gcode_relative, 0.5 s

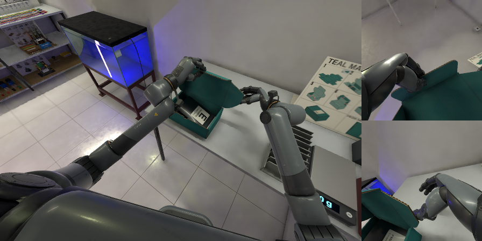R 664 -143 929, 31 81 -50, 94 -35 0, 57, tips 17 10 124, 27 84 125, 6 84 125, -16 84 121. L 648 52 1044, 70 -57 -43, -39 19 -90, 0, tips 17 -39 122, 24 -52 124, 6 -52 125, -13 -51 121. Base. Camera 123 18 1379, 59 14 -79, 23 -97 0

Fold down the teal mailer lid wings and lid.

T1 G91 G1 X-29.1 Y61.4 Z6.3 A10.8 B-4.0 C13.8 S55.7
T1 M100 (index) 0.1 -1.2 0.0
T1 M100 (ring) -0.1 -1.2 0.0
T2 G91 G1 X0.0 Y0.0 Z0.0 A0.0 B0.0 C0.0 S0.5
T2 M100 (ring) 0.4 1.1 0.1
